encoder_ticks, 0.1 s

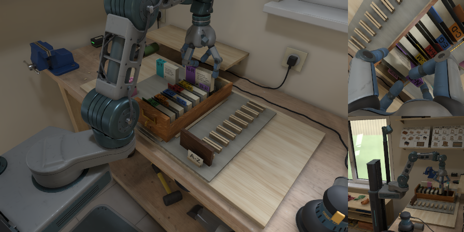R joints 35 -36 19 81 24 80 -104, 593 -138 171, -1 -7 -100, 15 99 -7, 119, tips 0 -69 158, 21 0 124, 0 69 160, -21 0 124. Torso joints 576. Base. Camera -105 -494 604, 63 42 -65, 57 -82 2
2451,1634,2260,2970,2322,2962,860,119,0,-69,158,21,0,124,0,69,160,-21,0,124,576,0,0,2048

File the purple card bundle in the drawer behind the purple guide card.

2453,1632,2259,2973,2318,2959,865,104,0,-55,158,21,0,125,0,49,161,-21,0,125,576,0,0,2048
